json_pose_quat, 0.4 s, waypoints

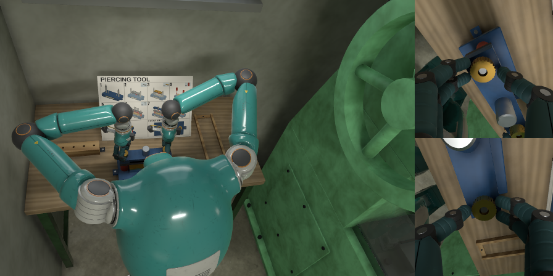R 288 -77 151, -1 0 -100, 95 -32 -1, 32, tips 0 -26 145, 12 23 146, -12 24 147. L 315 92 149, 0 -1 -100, 79 -61 0, 35, tips 0 26 146, 12 -26 147, -12 -25 147. Base. Camera -430 243 1216, 52 -37 -77, -38 -91 18
{"right": {"position": [0.288, -0.077, 0.151], "rotation": [0.001, -0.814, -0.581, 0.005], "gripper": 0.032, "thumb": [0.000, -0.026, 0.145], "index": [0.012, 0.023, 0.146], "middle": [-0.012, 0.024, 0.147]}, "left": {"position": [0.315, 0.092, 0.149], "rotation": [0.002, 0.897, 0.442, -0.003], "gripper": 0.035, "thumb": [0.000, 0.026, 0.146], "index": [0.012, -0.026, 0.147], "middle": [-0.012, -0.025, 0.147]}, "base": [0.000, 0.000, 0.000]}

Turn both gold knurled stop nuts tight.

{"right": {"position": [0.289, -0.077, 0.150], "rotation": [0.001, -0.457, -0.890, 0.002], "gripper": 0.034, "index": [0.012, 0.025, 0.146], "middle": [-0.012, 0.025, 0.147]}, "left": {"position": [0.315, 0.094, 0.149], "rotation": [0.001, 0.615, 0.788, -0.003], "thumb": [0.000, 0.027, 0.146]}}
